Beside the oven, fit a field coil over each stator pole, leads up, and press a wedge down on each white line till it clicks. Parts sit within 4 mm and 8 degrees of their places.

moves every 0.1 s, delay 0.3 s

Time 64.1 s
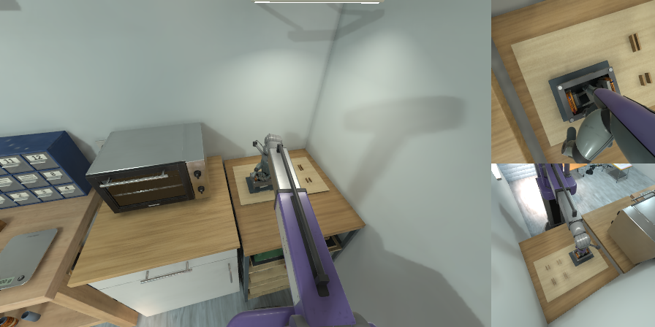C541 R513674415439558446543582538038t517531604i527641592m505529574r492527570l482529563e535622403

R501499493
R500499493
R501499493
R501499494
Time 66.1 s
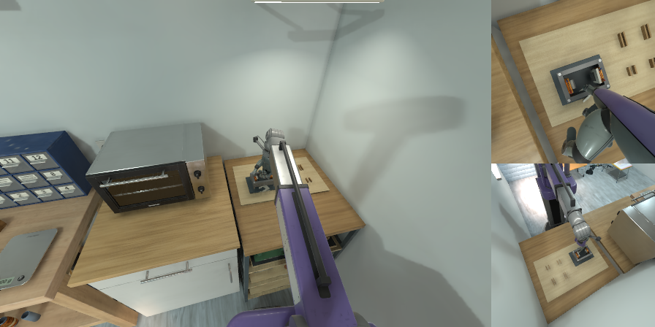C541 R513661407439558446543582538038t517531604i527641592m505529574r492527570l482529563e535611396

R504500482
R503499489
hold
hold
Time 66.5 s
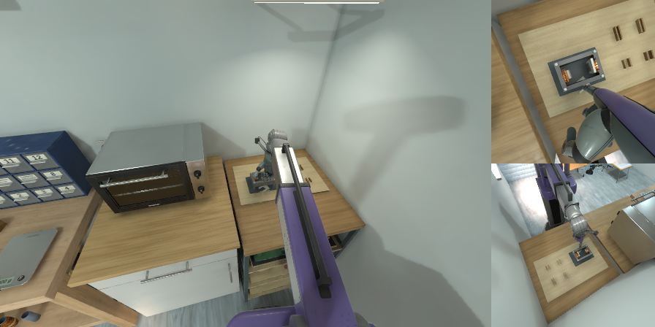C541 R515659399439558446543582538038t517531604i527641592m505529574r492527570l482529563e537610388

hold
hold
hold
hold
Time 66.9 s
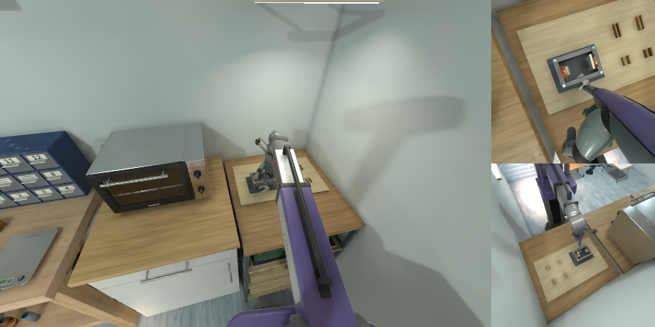C541 R515659398439558446543582538038t517531604i527641592m505529574r492527570l482529563e537610387

R499500499
R497500498
R496501498
R495501499
R495501499
R495500499
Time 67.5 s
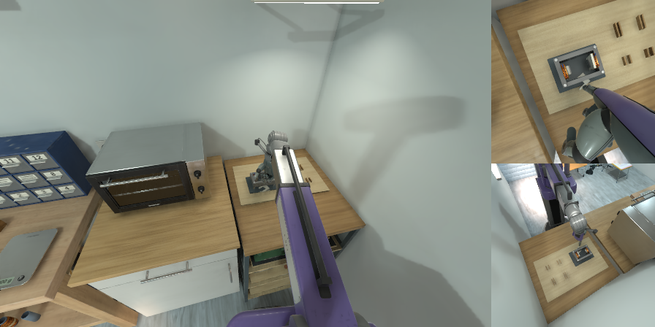C541 R514660398439558446543582538038t517531604i527641592m505529574r492527570l482529563e536610386

R495500499
R495501499
R496501499
R496500499
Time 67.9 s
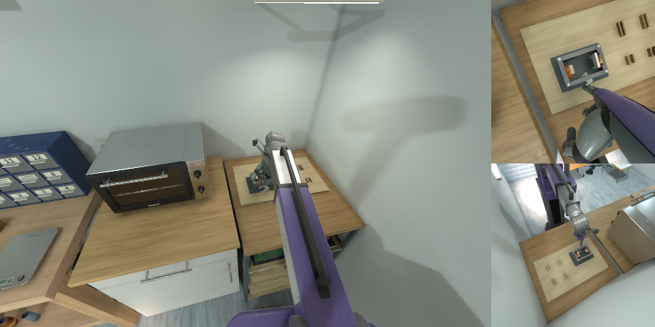C541 R511660398439558446543582538038t517531604i527641592m505529574r492527570l482529563e534611387

R495500499
R495501499
R495501499
R496502499
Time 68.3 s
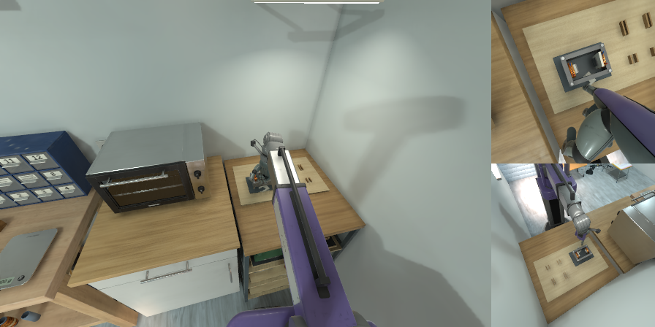C541 R509661398439558446543582538038t517531604i527641592m505529574r492527570l482529563e532611386

R497503499
R498504499
R498504499
R499504499
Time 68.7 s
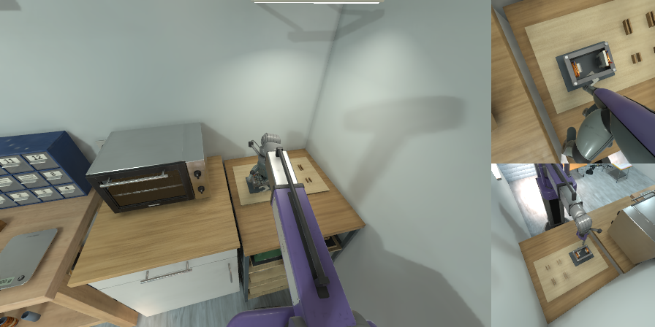C541 R507662398439558446543582538038t517531604i527641592m505529574r492527570l482529563e530612386

R501505499
R501505499
R501505499
R501505499
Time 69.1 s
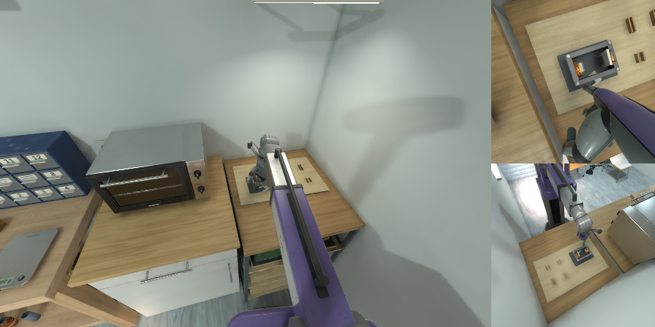C541 R506665398439558446543582538038t517531604i527641592m505529574r492527570l482529563e530614386

R501504499
R501504499
R501505499
R501505500
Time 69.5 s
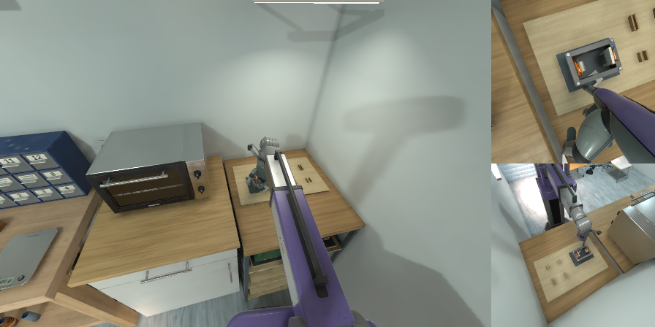C541 R506667398439558446543582538038t517531604i527641592m505529574r492527570l482529563e530616386

R501505500
R500505499
R500505499
R501504499
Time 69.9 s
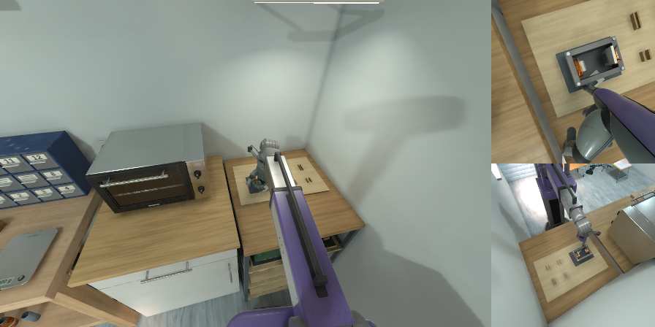C541 R506670398439558446543582538038t517531604i527641592m505529574r492527570l482529563e530619386

R501504499
R502504499
R503504499
R504504499
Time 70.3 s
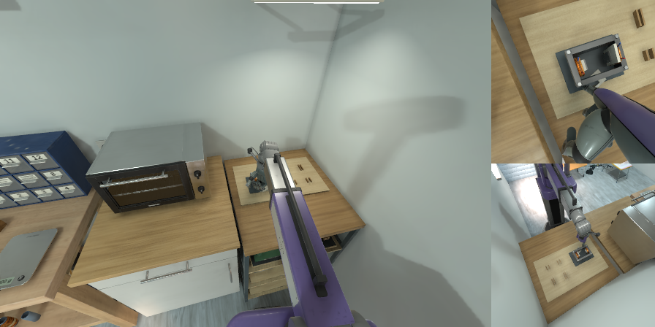C541 R506672398439558446543582538038t517531604i527641592m505529574r492527570l482529563e530621386

R505502499
R506500498
R506499498
R506499498
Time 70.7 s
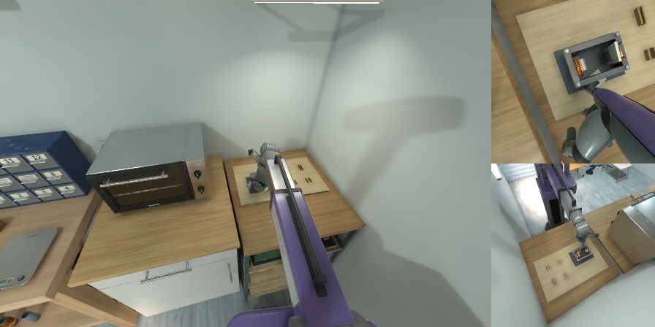C541 R507674398439558446543582538038t517531604i527641592m505529574r492527570l482529563e531622386

R506499499
R506499499
R506500498
R507500498
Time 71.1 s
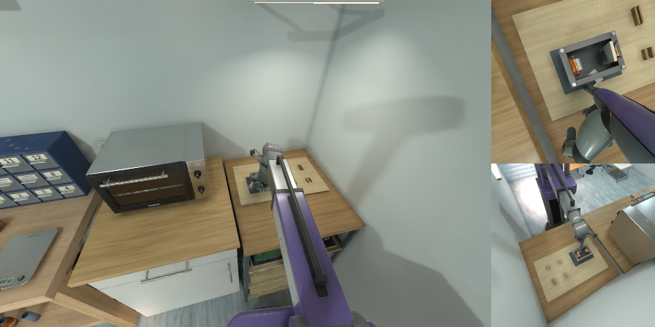C541 R510674397439558446543582538038t517531604i527641592m505529574r492527570l482529563e533622386

R507499499
R507499499
R506499498
R506499498
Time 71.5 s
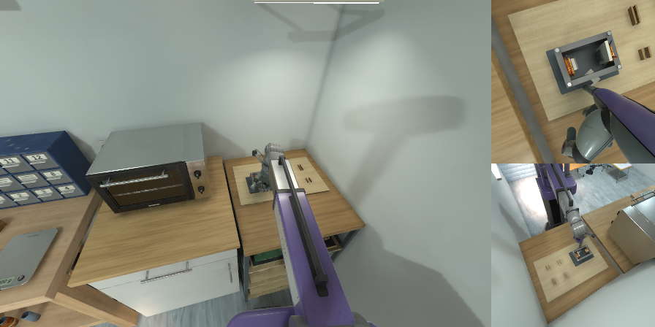C541 R512674397439558446543582538038t517531604i527640592m505529574r492527570l482529563e535622385

R506499498
R506499499
R506499499
R506499499
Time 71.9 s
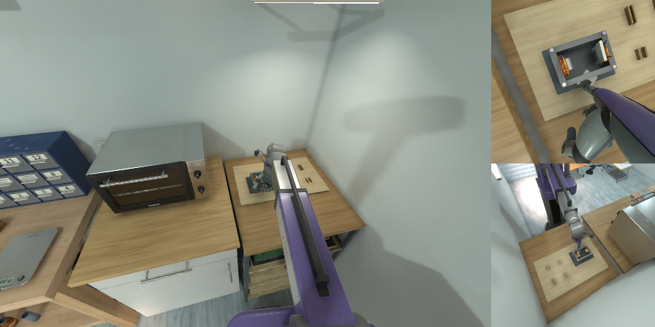C541 R515674396439558446543582538038t517531604i527640592m505529574r492527570l482529563e537622385

R507499498
R507500498
R506500498
R506499499
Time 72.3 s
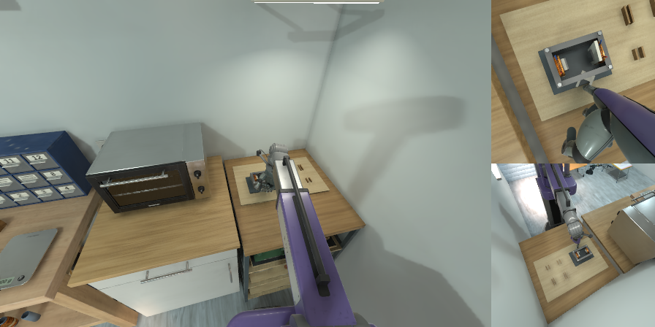C541 R517674396439558446543582538038t517531604i527640592m505529574r492527570l482529563e539622384

R506499499
R506499498
R506499498
R506499499
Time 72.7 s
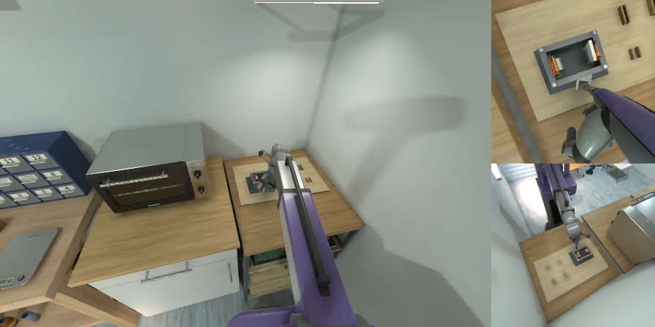C541 R520674396439558446543582538038t517531604i527640592m505529574r492527570l482529563e541622384

R507499499
R506499498
hold
R501500499
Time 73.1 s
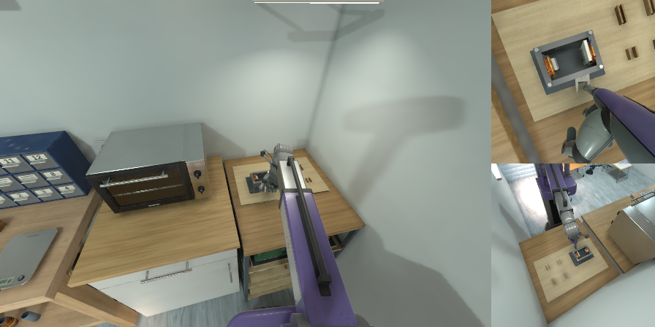C541 R522674395439558446543582538038t517531604i527640592m505529574r492527570l482529563e543622384

hold
hold
hold
R500495499
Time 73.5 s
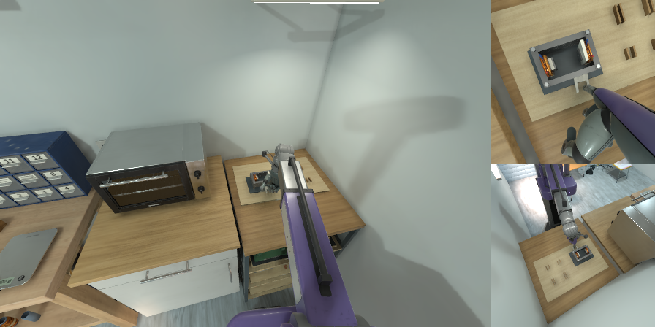C541 R523674395439558446543582538038t517531604i527640592m505529574r492527570l482529563e544622384

R500492500
R500492500
R500493499
R500495499
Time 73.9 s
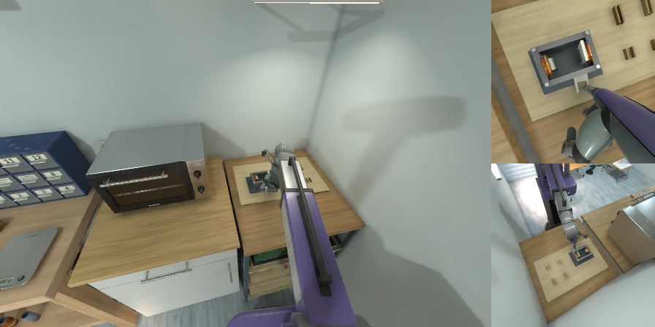C541 R523673395439558446543582538038t517531604i527640592m505529574r492527570l482529563e544621384

R500497500
hold
hold
hold
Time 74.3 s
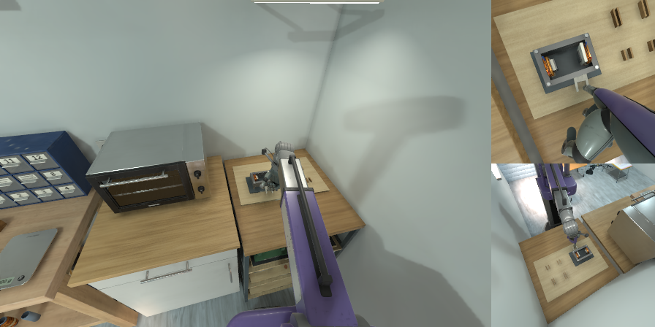C541 R522671395439558446543582538038t517531604i527640592m505529574r492527570l482529563e543619384

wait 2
R502492497
R503483495
R503478491
R503476488
R503478489
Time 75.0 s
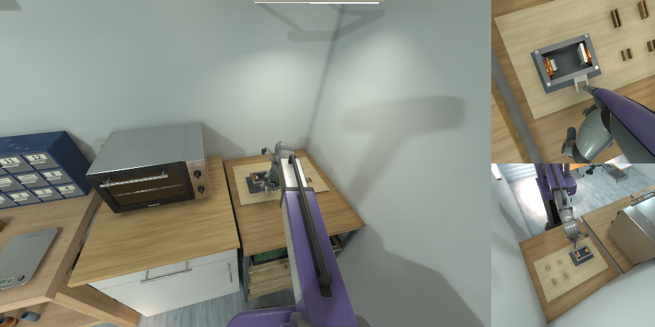C541 R523668395439558446543582538038t517531604i527640592m505529574r492527570l482529563e544617383

R503482491
R502490494
hold
hold
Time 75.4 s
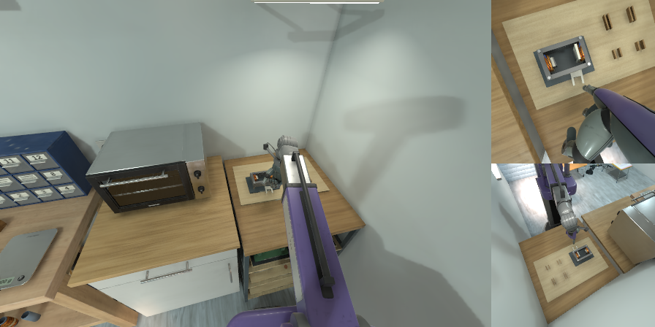C541 R524659391439558446543581538038t517531604i526640592m505529574r492527570l482529563e545609379

hold
Rt498483510i489457524m501506511r499505508l500502505
Rt498478515i490451529
Rt499475515i492460522
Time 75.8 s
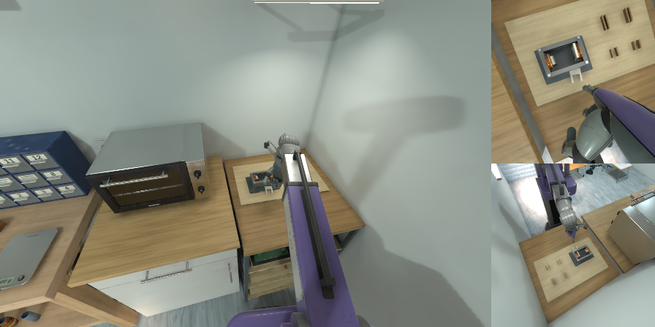C541 R524658390439558446543582538038t517531604i526640592m505529574r492527570l482529563e545609378

Rt500481508i498488506m500503505r500501502
Rt500483504i499503500r500500501l500502503
Rt500487501i500508498
Rt500491500
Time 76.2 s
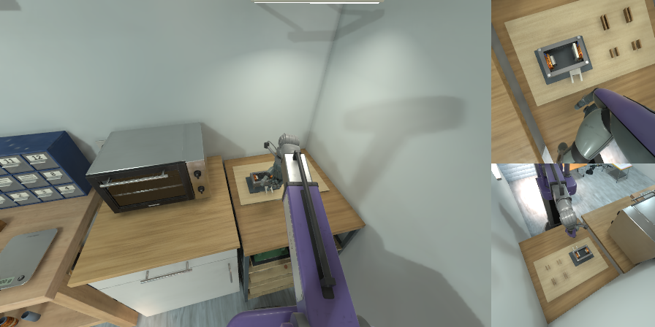C541 R524658390439558446543582538045t516505621i516595621m506535585r491531577l482530568e545609378

Rt499494500
hold
R501500501500501499500t500504500i500496501
R502501504501502496500t500509500i499493502
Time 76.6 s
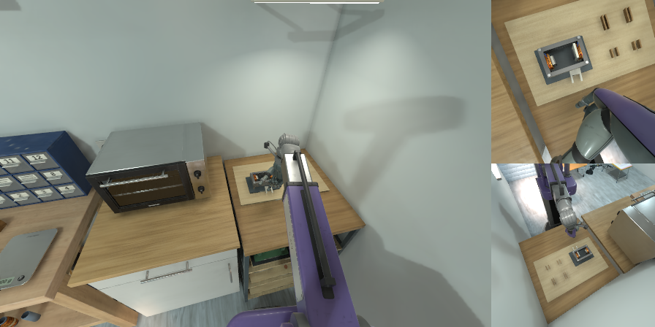C541 R524658390439558446543582538064t515491622i516603619m506536587r491531578l482532570e545609378

R502503507502504492500t500511500i499491503
R502503507504507488500t500510499i500493502
R502504507505509485500t500510494i500493500
R503504507505509484500t500511487i500491493
R502505509505509484500t500509487i500490488
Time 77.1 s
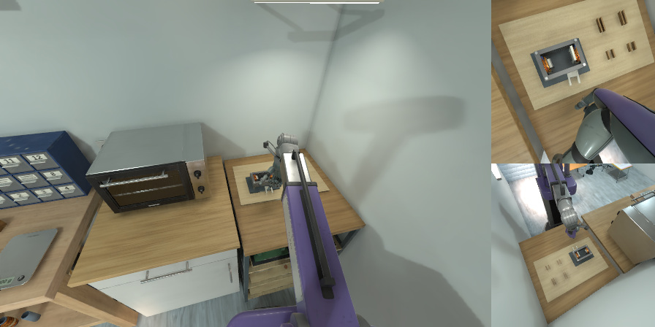C541 R525659392441564450552577537051t515500622i515595621m506536587r491531578l482532570e541608379

R502506509505509484500t501509490i501490485
R502507509505509484500t502509493i502490489
R503506509504508484500t502510495i502490494
R503506510504509484500t501510497i501490498
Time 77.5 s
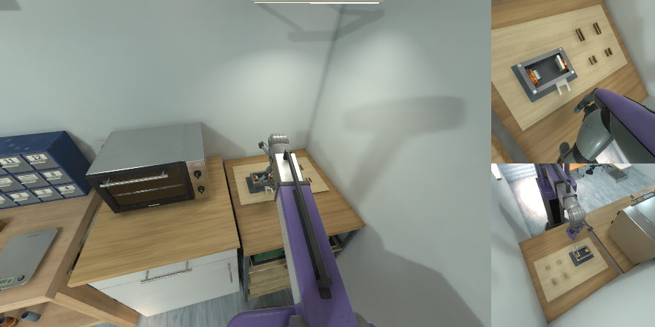C541 R526662397452580463573560534032t515513610i515583613m506536587r491531578l482532570e532608378

R502506510505509484500t500511499i501490500
R502507509505509484500t500504500i500495500
R502507509505508484500i500495500
R502507509505508484500i500496500
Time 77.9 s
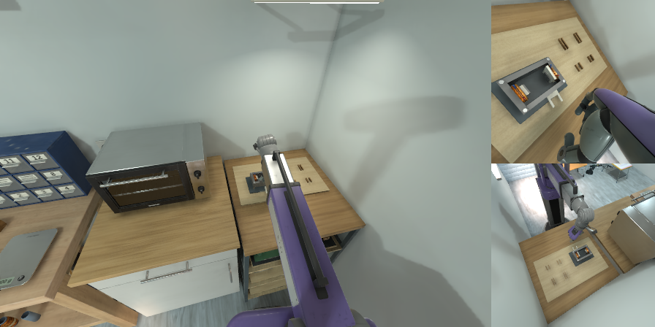C541 R528665402469591473589538526014t517525604i517571605m506536587r491531578l482532570e522611380

R502508508505509484500t500501500
R501509507504508486500t500503500
R501511507503506489500t500501499i500498499
R501516505502503493500t501504498i501495497m500499498r500499497l501500499
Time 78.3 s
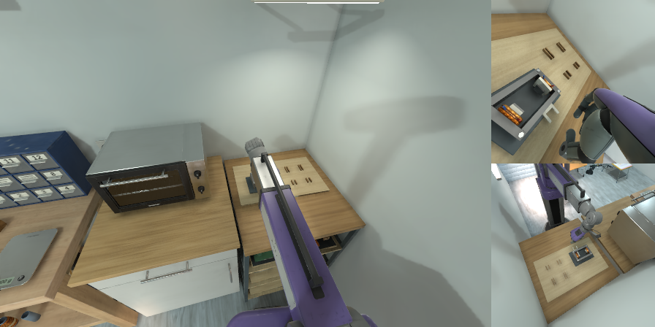C541 R529669406489598483598514516008t517528604i518565605m506536587r491531578l482532570e513617382

R502522502t500502500i500500499m500501500r500500499l500500501
R502525500m500501501
R501523499
R500516499
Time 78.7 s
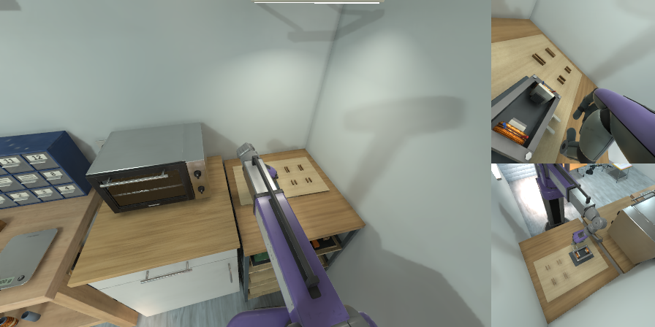C541 R530674409501599487600500509004t517530603i518562605m506536586r491531578l482532570e508623385

R501507499
R501501499
hold
hold
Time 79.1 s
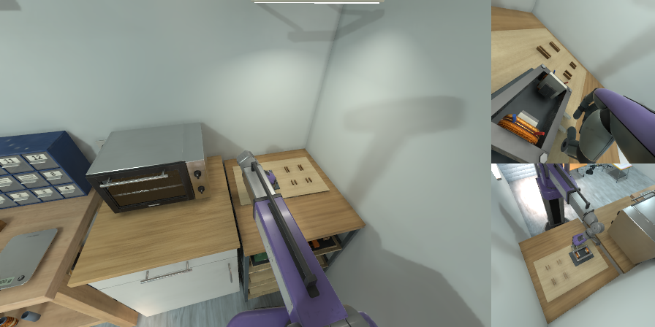C541 R530684409502599487600499509003t517532604i518563604m506537587r491531578l481532571e508632385

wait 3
R501500500
R501503500
R501505499
R501505499
R501504499
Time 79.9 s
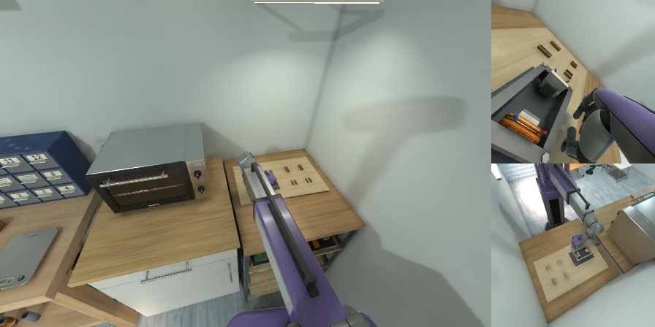C541 R530685409502599487600500509003t517532604i518564604m506537587r491531578l481532571e508633385

R501505499
R501505499
R500505500
R500505500
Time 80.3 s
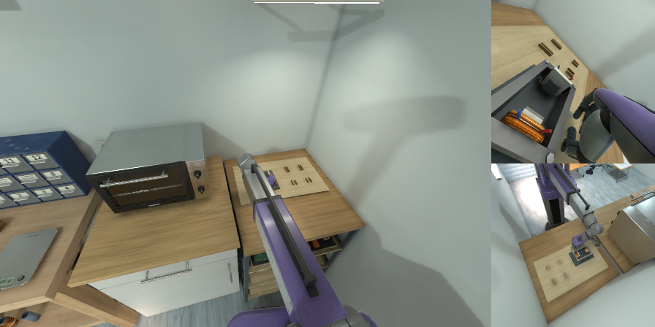C541 R530687409502599487600500509003t517532604i518564604m506537587r491531578l481532571e508635385

R501505499
R501504499
R501504499
R501504499
